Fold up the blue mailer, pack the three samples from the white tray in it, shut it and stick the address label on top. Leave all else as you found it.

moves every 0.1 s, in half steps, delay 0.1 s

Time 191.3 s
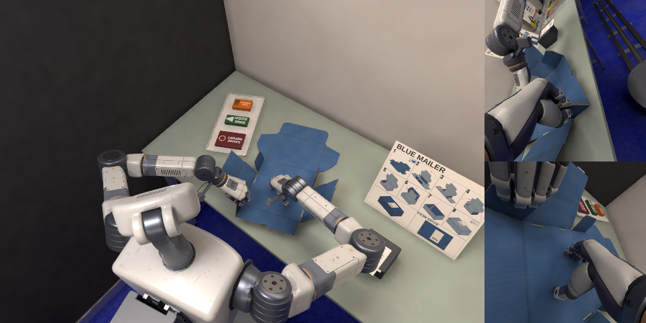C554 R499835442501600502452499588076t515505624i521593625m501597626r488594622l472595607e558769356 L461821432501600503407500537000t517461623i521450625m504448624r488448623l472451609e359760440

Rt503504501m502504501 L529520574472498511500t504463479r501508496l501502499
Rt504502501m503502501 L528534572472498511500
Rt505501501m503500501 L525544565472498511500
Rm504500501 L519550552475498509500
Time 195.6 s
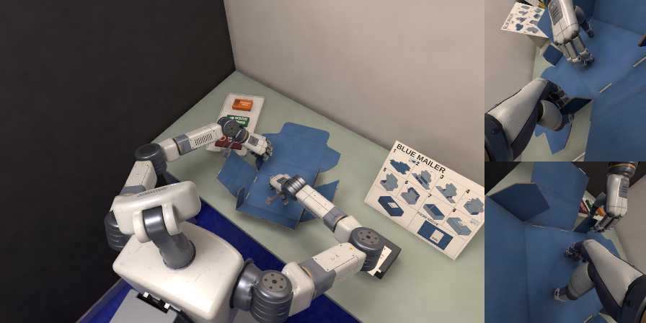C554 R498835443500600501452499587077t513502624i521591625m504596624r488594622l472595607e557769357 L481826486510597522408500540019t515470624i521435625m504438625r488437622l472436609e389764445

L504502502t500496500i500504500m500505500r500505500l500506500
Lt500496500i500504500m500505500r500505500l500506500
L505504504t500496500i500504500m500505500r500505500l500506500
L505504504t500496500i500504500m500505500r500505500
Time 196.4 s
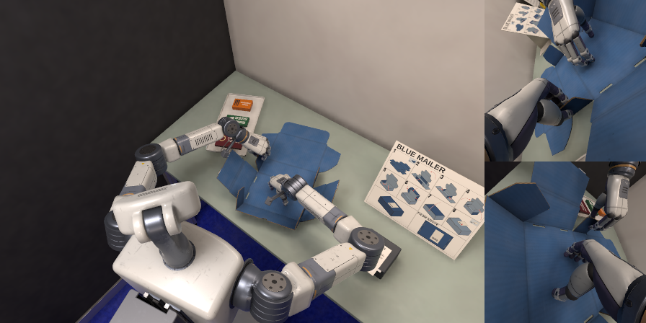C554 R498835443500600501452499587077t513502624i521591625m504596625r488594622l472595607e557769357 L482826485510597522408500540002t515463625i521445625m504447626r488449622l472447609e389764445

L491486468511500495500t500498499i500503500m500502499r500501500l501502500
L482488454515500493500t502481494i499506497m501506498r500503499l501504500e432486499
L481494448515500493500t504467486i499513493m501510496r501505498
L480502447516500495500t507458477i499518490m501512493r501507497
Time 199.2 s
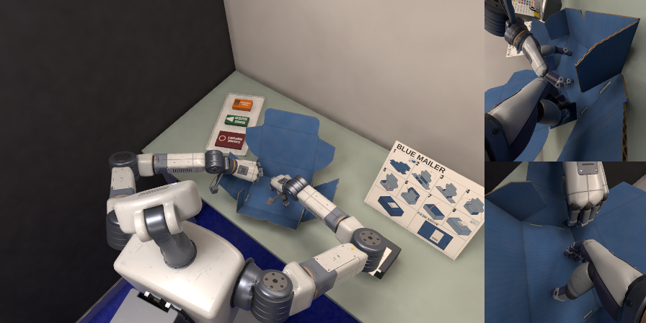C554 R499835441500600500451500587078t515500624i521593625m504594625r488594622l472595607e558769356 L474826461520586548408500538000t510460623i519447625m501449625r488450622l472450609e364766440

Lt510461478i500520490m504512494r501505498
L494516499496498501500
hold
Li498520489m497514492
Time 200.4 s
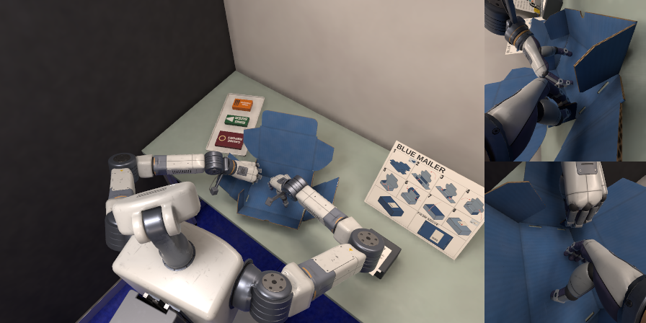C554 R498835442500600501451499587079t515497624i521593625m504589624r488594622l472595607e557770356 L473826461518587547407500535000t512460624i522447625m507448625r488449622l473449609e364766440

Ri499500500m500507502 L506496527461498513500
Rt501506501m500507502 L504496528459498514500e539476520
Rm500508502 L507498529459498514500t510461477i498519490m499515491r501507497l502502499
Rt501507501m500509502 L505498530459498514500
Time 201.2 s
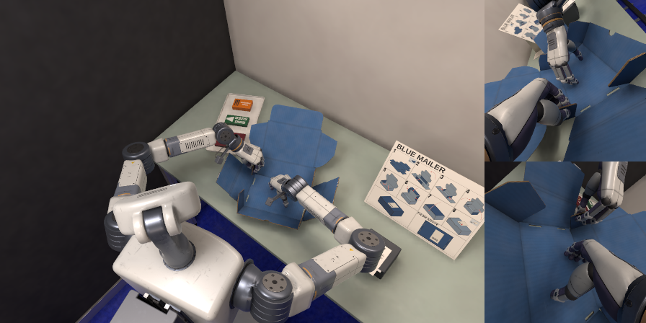C554 R498835442500600501451499587079t515498624i521594625m504591624r488594622l472595607e557770356 L474822468501600502406500534000t511460624i520448624m502448625r488448622l473448609e380761446

L503502519477500508500m502512493r501508496l501501499
Rt500508501m499512502 L502504511
Rt500509501 Lm501513493l500500499
Rm499513502
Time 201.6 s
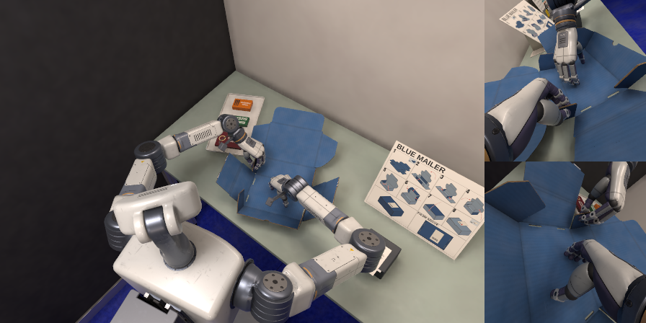C554 R498835442500600501451499587079t515499624i520593625m505591625r488594622l472595607e557770356 L475822471495599487406500535000t511459624i520448624m504448625r487448622l474448609e389762446

Rm499513502
L502504506500500500500m504510495r502509496l500499501
Rt500509501m499513501
Rm499514501 Lm503512493
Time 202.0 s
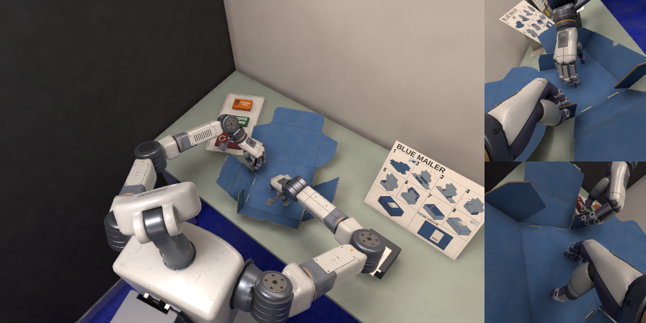C554 R498835442500600502451499587078t515499624i520593625m504592625r488594622l472595607e558770356 L475822471495599487406500535000t511459624i520448624m503448626r487448622l473447609e389762446

Lm501514492l500501500
Rt500510502m498515501 Lm500515491
Lt505479491i500510496m500508496r501504498
Lt501500500i500499500m502501500r500500501l500499500
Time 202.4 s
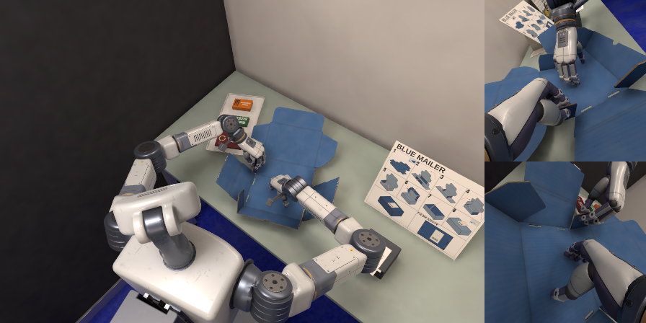C554 R498835442500600501451499587078t515500625i520593625m504592625r488594622l472595607e558770356 L475822471495599488406500535000t511459624i520448624m503448625r487448622l473447609e389762446

Lt500502500i500498500m502498500r500498500l500497500
L502506506t500503500i500496500m501496500r500495500l500495500
Rt501509500m499514500 Lt501506500i500491500m501490500r499487501l500493500
Lt503507500m500491500r500491499l500493500
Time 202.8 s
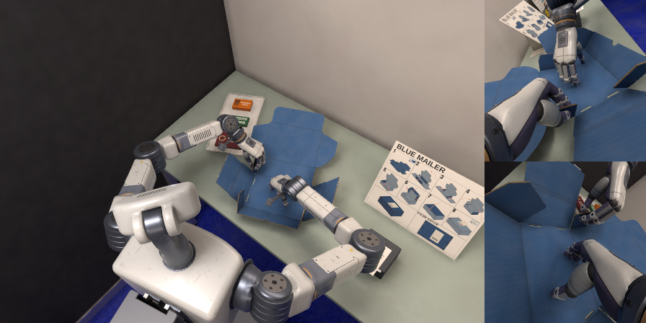C554 R498835442500600501451499587079t515500625i520593625m503594625r488594622l472595607e558770356 L475822471495599487406500535004t511463624i521444624m505444626r487444622l473443609e389762446

Lt503505501i500496501m499495500l500493500
Li500499501
Rm500511501 L504502514492498503500t501500500
L507494526481498508500
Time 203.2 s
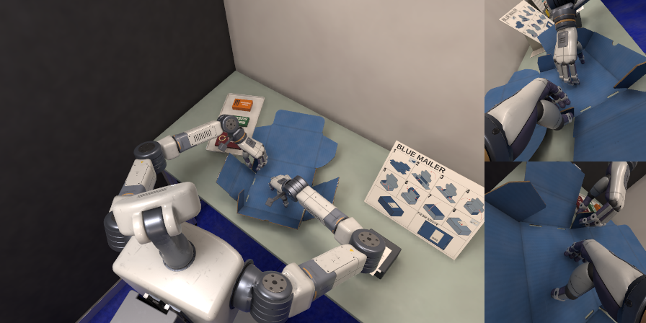C554 R498835442501600501451499587080t515500624i520593625m504596625r488594622l472595607e558770356 L475822471495599487406500535017t514469625i521438625m504437626r487437621l473435609e390762446

Rm500509501 L510488537473498510500t501500500
L512486540472500511500
Rm500507501 L508490531479500509500
L506496517
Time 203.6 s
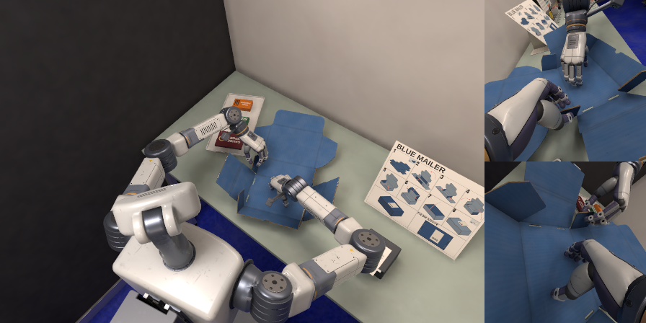C554 R498835442500600501452499587080t515500624i520593625m504597625r488594622l472595607e558770356 L476819475490596472406500534016t515469625i521438625m504438626r487437621l473435609e401760446

Rt500510501m499506502 L502504511497500502500
Rm499505502
hold
Rm500505501 L504506507500500500500t500494500i500505500m500506500r500505500l500504500
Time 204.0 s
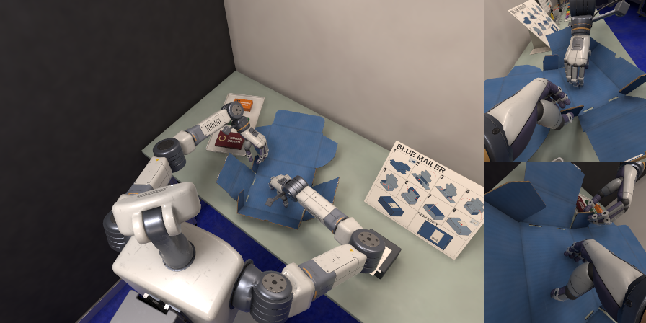C554 R498835442500600502451498587081t515499624i520593625m504596626r488594622l472595607e558770356 L476818476488594468406500534016t515469625i521438625m504438626r487437621l473435609e407759445

Rm500504501 L505508511506500498500
L504510514511500495500t500494500i500506500m500506500r500505500l500505500
Rt500511501m500503501 L504510514513500494500t500494500i500506500m500506500r500505500l500505500
Rm500502502 L506510513511500495500t500494500i500506500m500506500r500505500l500505500
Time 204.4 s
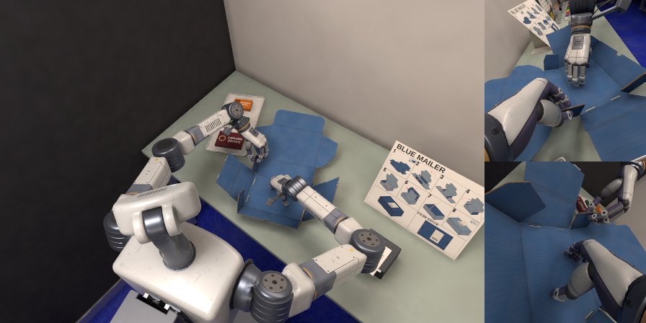C554 R498835442500600502451499587081t515499624i520593625m504596625r488594622l472595607e558770356 L477818477490596473406500534004t515463625i521444626m504444626r487442621l473440609e404759446

L505508511t500497499i500503499m500501499r500507500l500507500
Rt500512501m500501502 L503508505502500499500t502484493i500508496m500504497r500507500l500507500
L498504489t504469484i499514493m500508495r501504498
Rm500501501 L493502471t506460476i499520490m500511494r501507497
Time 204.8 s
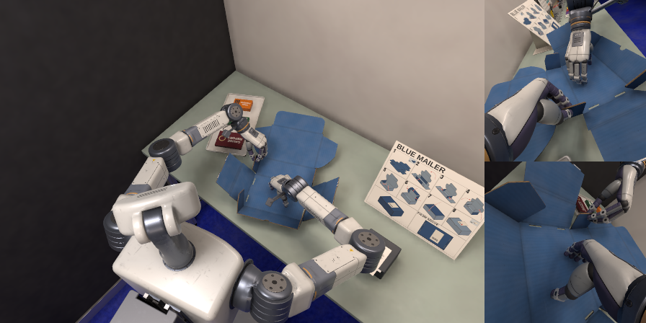C554 R498835442500600502451498587081t515499624i520593625m504596625r488594622l472595607e558770356 L477819478492597477406500534000t515461624i521447625m504447625r487447623l472448609e401760446

Rt500513501m500500501 L488504460504500499500t506462477e430502503
L487508458512498497500t506463478i499521489r501506497e423500502
Rm500499502 L487514461522498493500r502507497
L487518465528498489500
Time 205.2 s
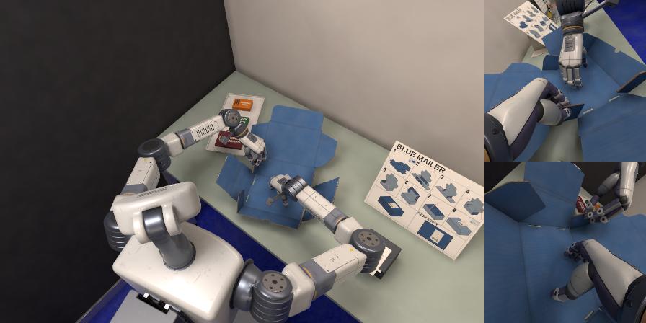C554 R498835442500600501451499587081t515499624i520593625m504596625r488594622l472595607e557770356 L475818470494599484406500534000t514459624i521447625m502447624r487448621l473450609e387760447

Rt500514501m500498502 L488522467533500488500r501505498
L488524467536500489500
Rm500497502 L489528469536500489500
Rt500515501 L490532470535500487500
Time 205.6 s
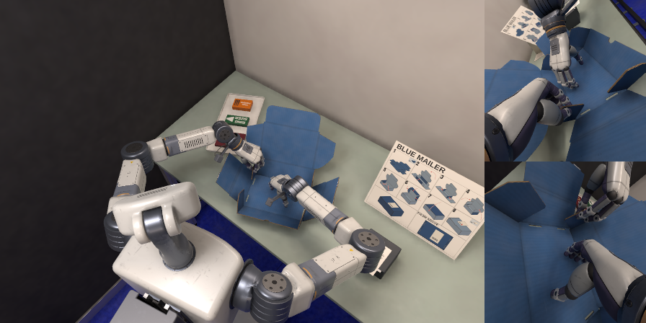C554 R498835442500600502451499587081t515499624i520593625m504596625r488594622l472595607e558770356 L474820464503599510406500534000t515459624i522447625m502448624r488448621l473450609e373760445

Rm500496501 L491536472535500487500
L490538473535500487500
Rm500495501 L491540475536500489500
Rm501495502 L493542478531500489500
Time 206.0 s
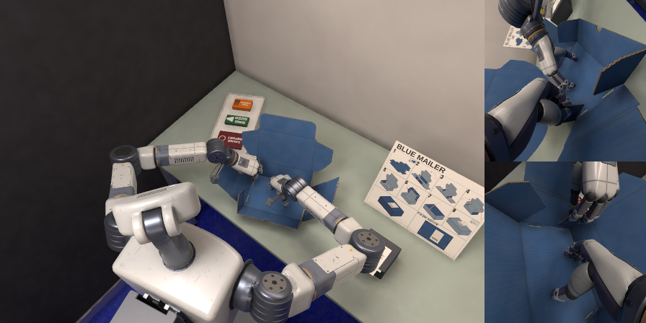C554 R498835442500600501451499587081t515499624i520593625m503596625r488594622l472595607e557770356 L472823459513592536406500534000t515458623i522447625m502448624r488448621l473450609e364762441

Rt501516500m501494502 L497534488520500494500i497523488
hold
Rm501493502 L501516504
Rt501517501
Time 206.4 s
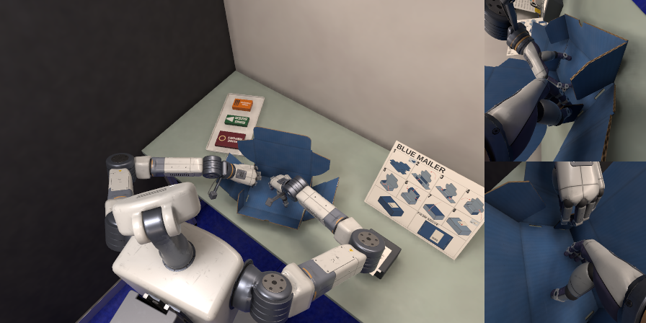C554 R498835442500600502451499587081t515499624i520593625m504596625r488594622l472595607e557770356 L472826457518586548406500534000t515458623i522446625m502448624r488449621l473450609e362766439

Rm501492502
hold
Rm501492502
R508518490496492498500t500519500i501487500m500486500r500488500l501489502 L500514507494500502500
R516474480499480496500t500516500m500488500 L501514509489500505500e508486509
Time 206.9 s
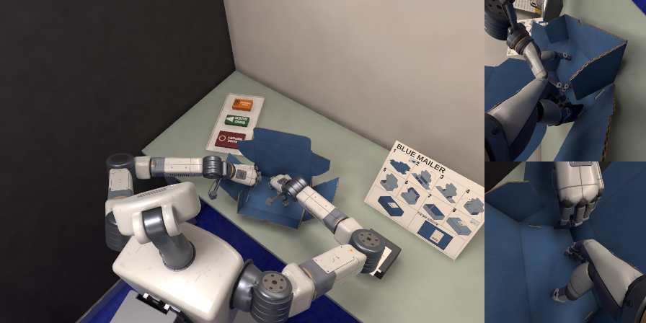C554 R499835442501600502450499587075t515503624i521590625m504596626r488591622l472592608e558769356 L472826457518586547406500534000t515458623i522446625m502448624r488449621l473450609e362766439

R523430473503470493500t500513500i500488500r500488500l500488501 L501514509487498506500e509484511
R524392475507466493500t500510500i500488500m500488500r500488500l500488500
R526392466506464491500i500495500m500488500r500490500l500495500 Lt505464479i497525487
R530404462508462490500t500502500i500495500m500493500r500495500l500495500
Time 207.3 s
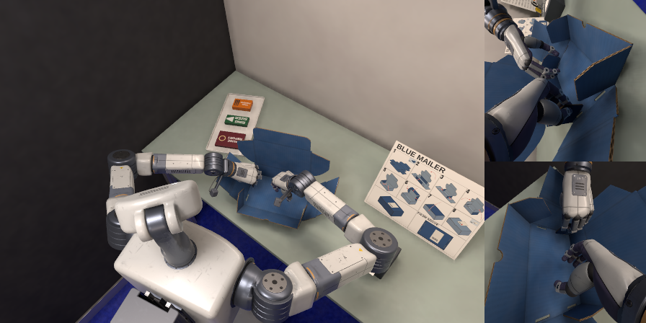C554 R503821437505600505435499576043t515519624i521575625m504579626r488576622l473577609e563761352 L472826457516588544406500534000t516458623i522446626m502448624r488449621l473450609e363764440

R536428453512462490500t500502500i500497500m500495500r500497500
R542456444514464489500t501512498i500492499m500497499r500499500
R548478435517464489500t500502500i500499500m500498500l500499500
R550490434517464489500t500511498i500494499m500496499
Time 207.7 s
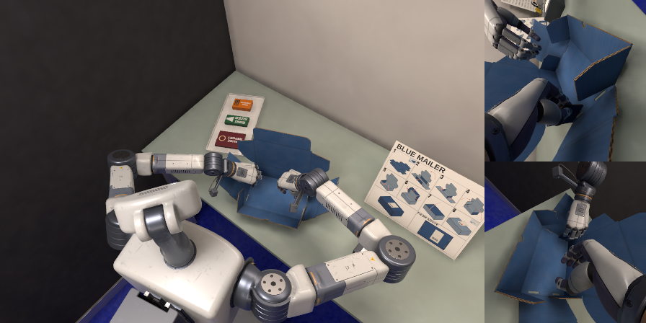C554 R510808427510598516418499557029t516527624i521569625m504571625r488572622l473574609e570752342 L472826457516589544406500534000t516458623i521446626m502448624r488449621l473450609e363764440

R550502437517466489500t499495501i500503501m500500501
R545514440517468489500e514488422
R534532457512476492500m500502500e508496442
R515550479505486497500i500501500e501510476 Lt504465479i498525486m503510496r501505498
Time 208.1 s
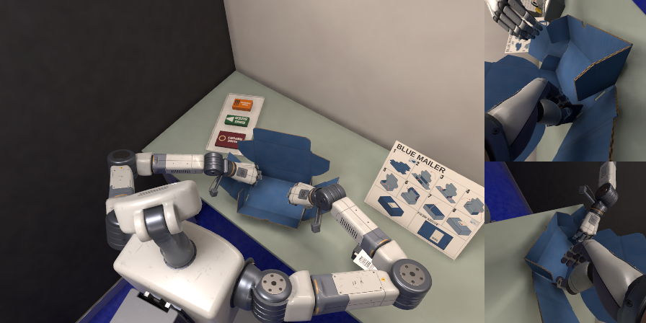C554 R519808415512594531407500537032t515524624i521571626m504571626r488572622l473574609e575750325 L472826457516589544406500534000t516458623i521446626m502448624r488449621l473450609e363764440

R502550496e497516499
R498530504 Lt504465480m502509497
Li499525487m500507497
hold
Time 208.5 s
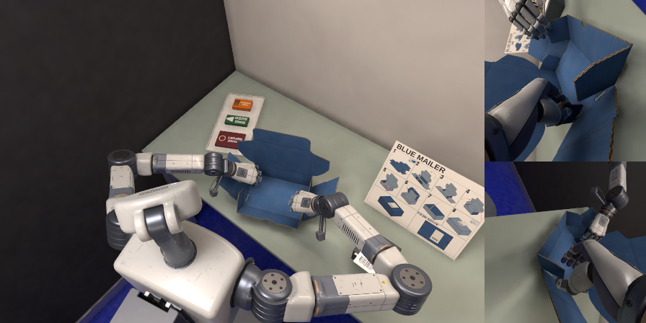C554 R520815414512594532406500533034t515523624i521571626m504572625r488572622l473574609e575752322 L472826457516589544406500534000t516458623i520446625m506447625r488449621l473450609e363764440

hold
hold
R499506503t500505500i500494500m500496500r500495500l500495500
R498510504500502500500
R498512504t500505500i500494500m500496500r500495500l500495500
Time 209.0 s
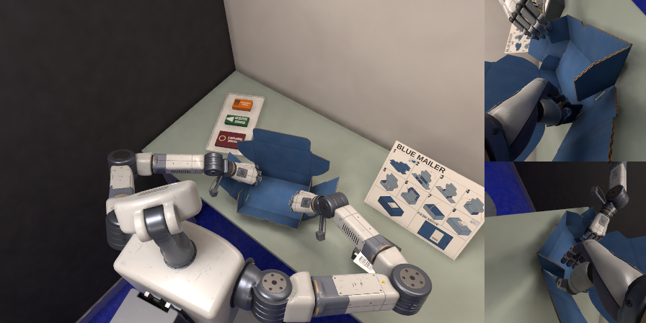C554 R520816414512594532406500534027t515526624i521567626m504569625r488568622l472570609e575752322 L472826457516589544406500534000t515458623i520446625m505447625r488449621l473450609e363764440

R498512504t500505500i500494500m500496500r500495500l500495500
R498510504t500504500i500494500m500496500r500495500l500495500
R497508502t500504500i500494500m500496500r500495500l500495500
Rt500504500i500493499m500496500r500495500l500495500
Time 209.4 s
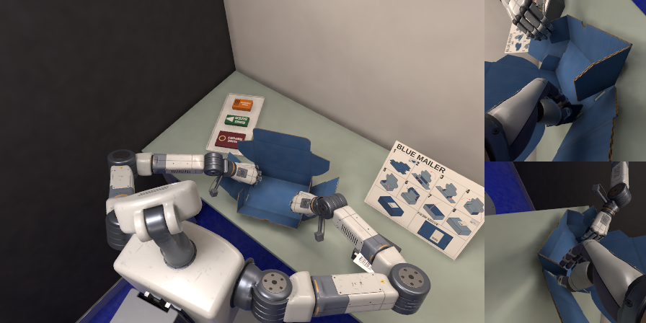C554 R520818414512594532406500534016t515531624i521560626m504564625r488562622l472564609e574753323 L472826457516589544406500534000t515458623i520446625m505447625r488449621l473450609e363764440

Rt500504500i500493499m500496500r500495500l500495500
Rt500505500i500494500m500496500r500495500l500495500
Rt500505500i500496500m500496500r500494500l500495500
Rt500505500i500497500m500495500r500494500l500495500
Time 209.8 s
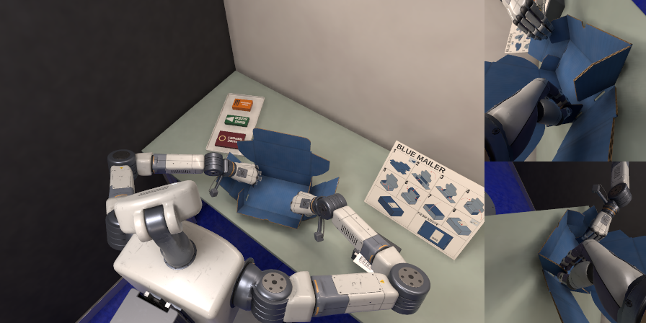C554 R520818414512594532406500534005t515536625i521553626m504559625r488556622l472558609e574753323 L472826457516589544406500534000t515458623i520446625m505447625r488449621l473450609e363764440

R501502504498500501500t500500499i500499499m500495500r500495500l500495500
R505504518486500504500t500499499m500495500
R509506532472500509500m500495500
R511508543463500512500t501510498i499496499m500499499r500497500l501497500
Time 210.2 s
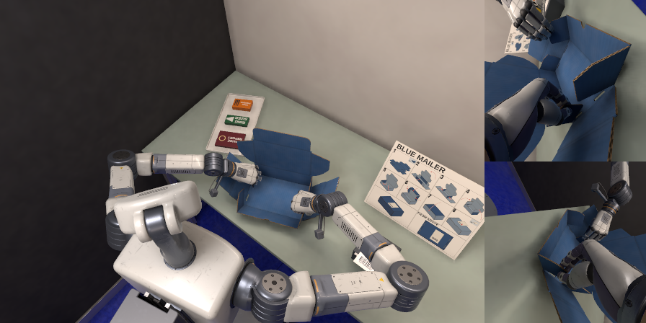C554 R520819416509597524406500534003t515535624i521553625m504553625r488551622l472553609e574754328 L472826457516589544406500534000t515458623i520446626m505447625r488449621l473450609e363764440

R509510544462500515500t502525490i499488495m500497497
R508514542464500514500t504537481i498481491m501493495
R509520539463500512500t505537479i498478488m501490494l500499500
R509524539463500512500t505535480i497477488
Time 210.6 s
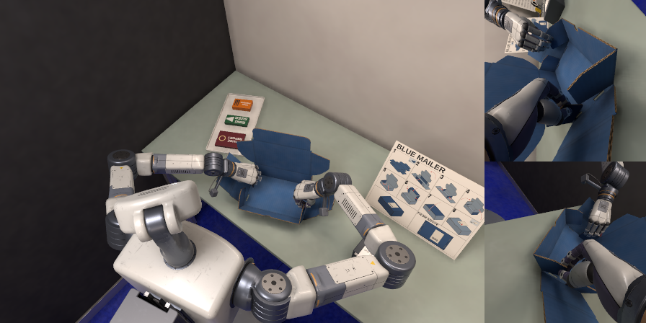C554 R521820423499600498406500534000t515541623i521553625m505554624r488549622l473551609e569756343 L472826457516589544406500534000t515458623i520446626m505447625r488449621l473450609e363764440

R510530537463500512500m500489494 L498512504498500501500
R508534535463500512500 L497514502509500496500t504466481i499526486m499508496
R508536531464500511500t505534481e447516580 L496516501523500492500
R505528518476500506500 L497518499531500489500
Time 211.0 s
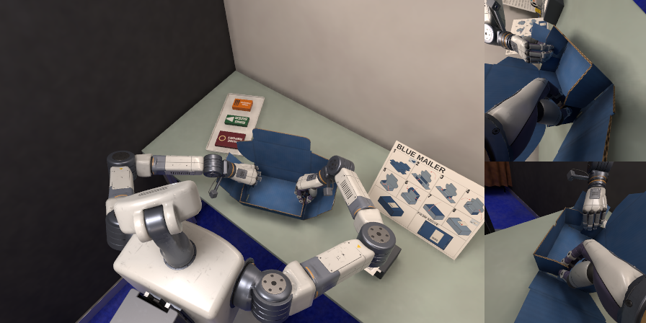C554 R522824429490597476406499534000t515541623i521552625m504554625r488548622l472550609e562759356 L472826457518586548406501534000t515458623i520446626m504447625r488449621l473450609e362764440

Rm501488493r501496498 L498516501533500488500m501509495r501506497
L498516501534498490500
L498516501534498490500
L497518502536500489500
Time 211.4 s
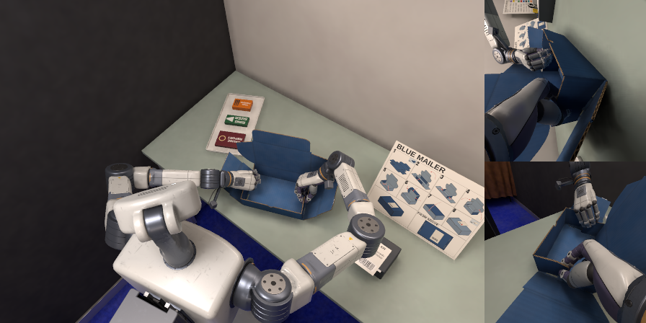C554 R522825430488594469406499534000t515541623i521552625m506554625r488548622l472550609e557760363 L472827457525569568406501534000t515458623i521446625m504447625r488449621l473450609e358776432

L497518502536500489500
L498520504536500489500
L499520506533498488500
L499518506522498493500
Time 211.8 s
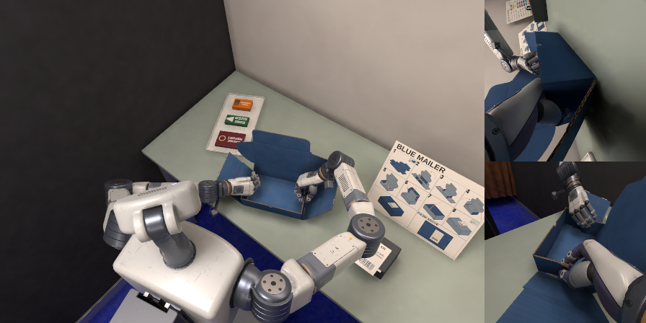C554 R522825430488594469406499534000t515541623i521552625m506554625r488547621l472550609e557760363 L472827456531550581406501535000t515458623i521447625m504447625r488448622l473450609e354787422

R504512499m499487492
L498516508506500501500
hold
hold
